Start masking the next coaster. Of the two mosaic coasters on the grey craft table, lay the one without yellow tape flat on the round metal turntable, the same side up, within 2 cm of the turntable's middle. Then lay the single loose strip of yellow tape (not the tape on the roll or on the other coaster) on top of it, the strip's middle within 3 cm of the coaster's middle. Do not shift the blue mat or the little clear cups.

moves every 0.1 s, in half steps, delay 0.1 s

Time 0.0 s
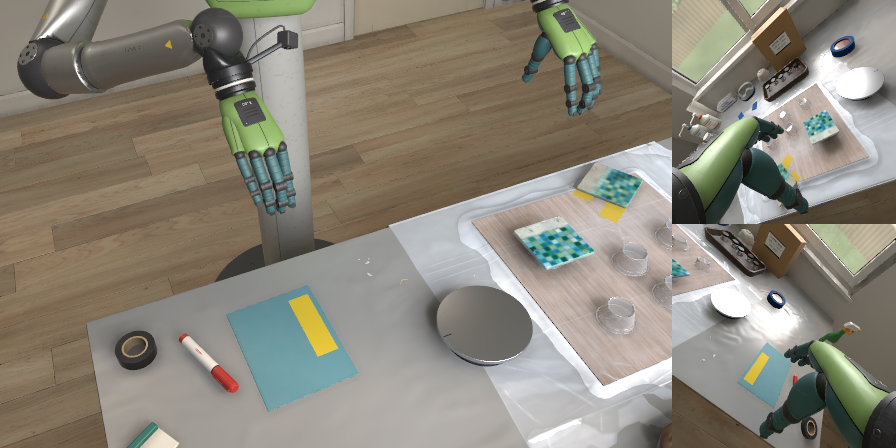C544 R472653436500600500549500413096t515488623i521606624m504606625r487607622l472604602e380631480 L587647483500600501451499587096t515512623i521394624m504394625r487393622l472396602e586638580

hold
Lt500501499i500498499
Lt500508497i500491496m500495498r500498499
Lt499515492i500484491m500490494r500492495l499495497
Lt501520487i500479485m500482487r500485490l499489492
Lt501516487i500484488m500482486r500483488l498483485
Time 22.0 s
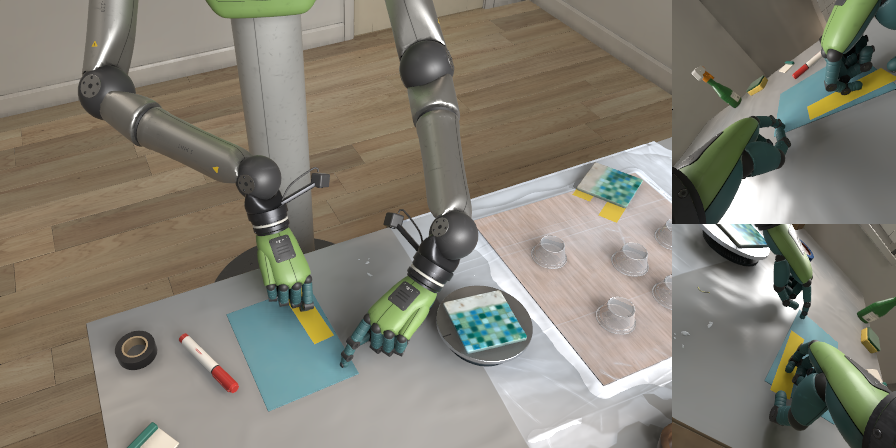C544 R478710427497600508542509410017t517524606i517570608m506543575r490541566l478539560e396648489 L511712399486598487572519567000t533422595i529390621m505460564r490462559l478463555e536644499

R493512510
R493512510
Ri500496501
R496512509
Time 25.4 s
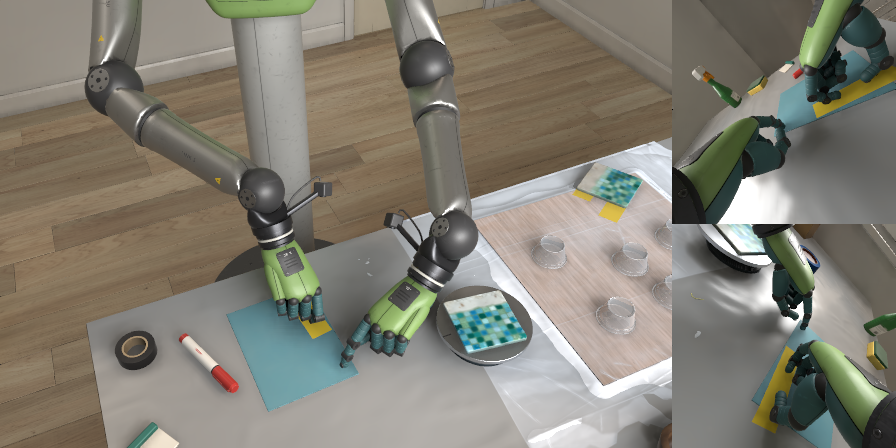C544 R482710420495600509550510414017t517524607i517569607m506543575r490541566l478539560e402643485 L511712399486598487572519567000t533422595i529390621m505460564r490462559l478463555e536644499

R496506503
R495506506i499501502
R495506506502500501500
R495506506
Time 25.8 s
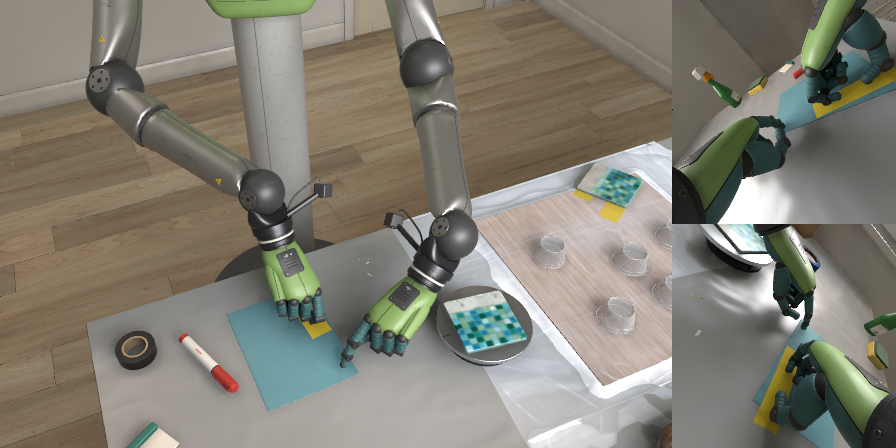C544 R482710420496600508550509414017t517524607i517570607m506543575r490541566l478539560e402644485 L511712399486598487572519567000t533422595i529390621m505460564r490462559l478463555e536644499

R495508506
R495508506
R495508506
R495508506i500497501
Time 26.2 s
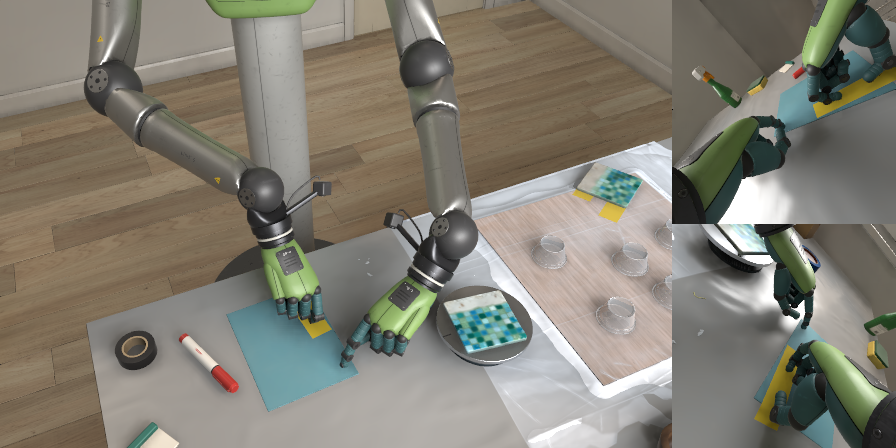C544 R482710421496600508550509414018t517524607i517571608m506543575r490541566l478539560e401644485 L511712399486598487572519567000t533422595i529390621m505460564r490462559l478463555e536644499

R495508506i500497500
R494510508 Li498504501
R494510508i500496500
R494510508
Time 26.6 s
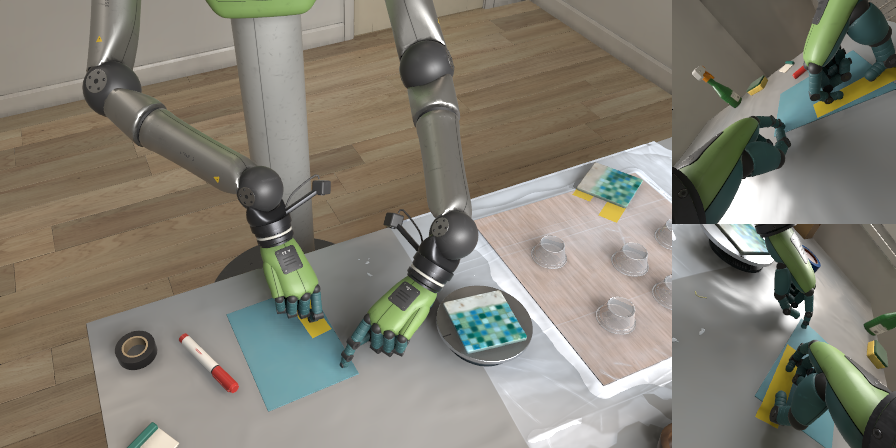C544 R481710421496600508550509414018t517524607i517572608m506543575r490541566l478539560e400644486 L511712399486598487572519567000t533422595i529390621m505460564r490462559l478463555e536644499

R494510508i501494500
R491510509i501494499 Li497505502
Ri501494499
R494508508
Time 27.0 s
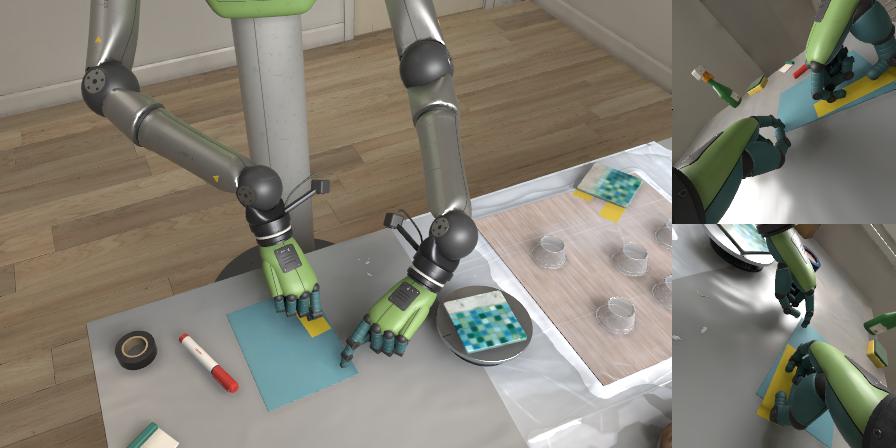C544 R481710422496600508550509414017t517524607i517569608m506543575r490541566l478539560e399644486 L511712399486598487572519567000t533422595i529390621m505460564r490462559l478463555e536644498

Li498504502
R495508506
R495508506
R494508508
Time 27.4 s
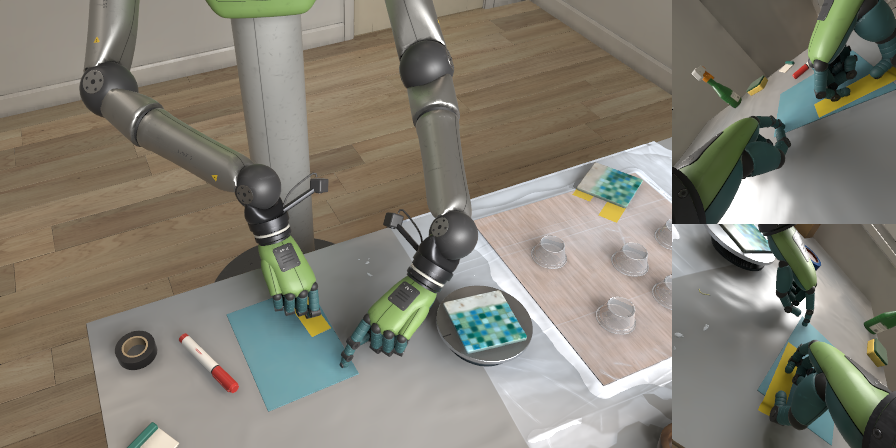C544 R480710423496600508550509414017t517524607i517569608m506543575r490541566l478539560e399645486 L511712399486598487572519567000t533422595i529390621m505460564r490462559l478463555e536644498

hold
R496508507
R496508507i500499500
R495508506
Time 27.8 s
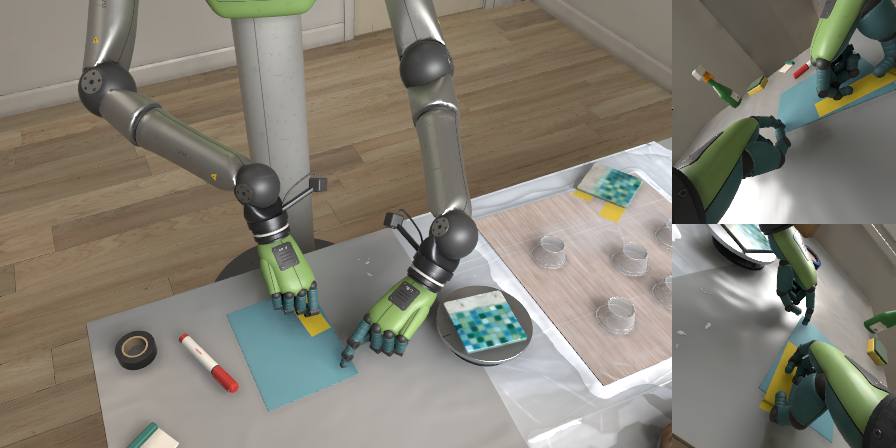C544 R480710424496600508549509414017t517524607i517568607m506543575r490541566l478539560e398645486 L511712399486598487572519567000t533422595i529390622m505460564r490462559l478463555e536644498

R495508506
Ri500499500
hold
hold
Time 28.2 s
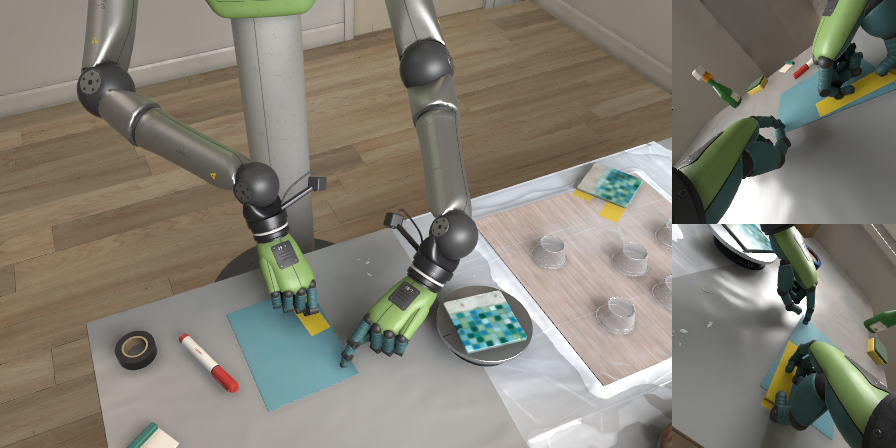C544 R479710424496600508550509414017t517524607i517569607m506543575r490541566l478539560e397645487 L511712399486598487572519567000t533422595i529390622m505460564r490462559l478463555e536644498

R498498499i500499501
R503490495
R510492480
R516500472i500501500
R512510479
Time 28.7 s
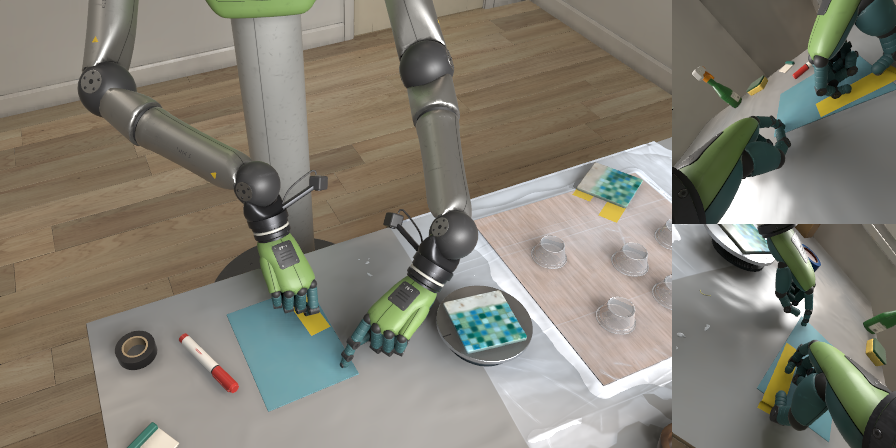C544 R480709422495599509549510414016t517524607i517568608m506543575r490541566l478539560e399644486 L511712399486598487572519567000t533422595i529390622m505460564r490462559l478463555e536644499

R505516489 Li499504501
R499512497
R497510505
R496508507i499503502
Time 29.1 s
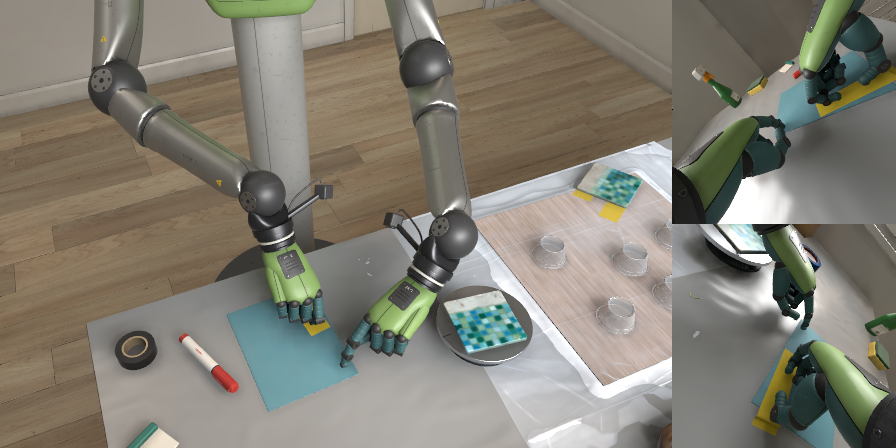C544 R482711419496600509550510414016t517524607i518567606m506543575r490541566l478539560e403644485 L511712399486598487572519567000t533422595i529390621m505460564r490462559l478463555e536644498

R495508506i499503502
R495508506
R495510506
R495510506i499501502
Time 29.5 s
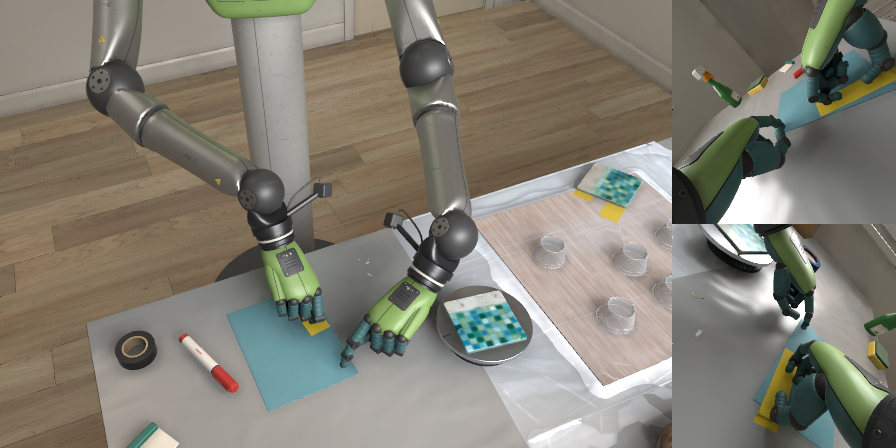C544 R482710420496600508550509414017t517524607i517570607m506543575r490541566l478539560e402644485 L511712399486598487572519567000t533422595i529390621m505460564r490462559l478463555e536644498

R494510508
R494510508 Li498504502
Ri500500502
R494512508
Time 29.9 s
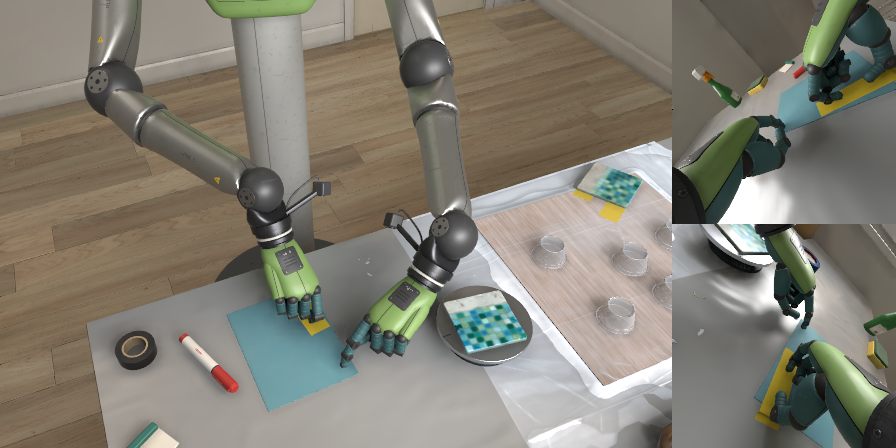C544 R481710421496600508550509414018t517524607i517571608m506543575r490541566l478539560e401644486 L511712399486598487572519567000t533422595i529390621m505460564r490462559l478463555e536644498

Ri500499501
R493512510i500498501
Ri500497501
R492512507
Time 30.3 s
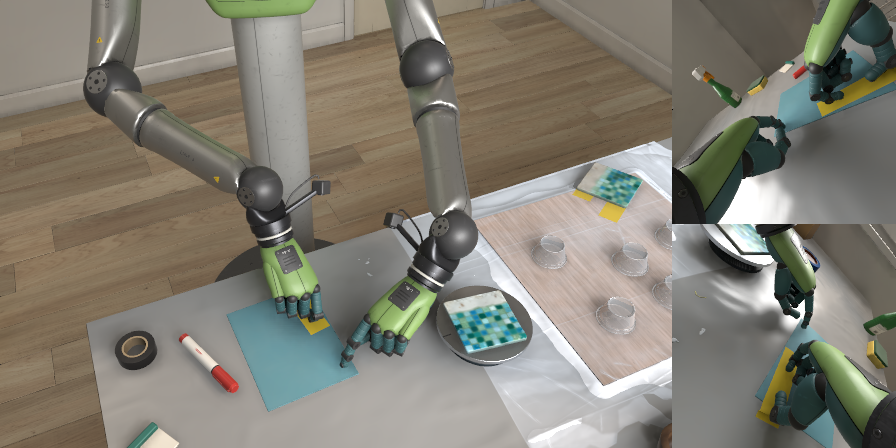C544 R481710422496600508550509414019t517524607i517572608m506543575r490541566l478539560e400645486 L511712399486598487572519567000t533422595i529390622m505460564r490462559l478463555e536644498

R491512509i500496501
Ri500496500
R493514510
R491514509i501495500
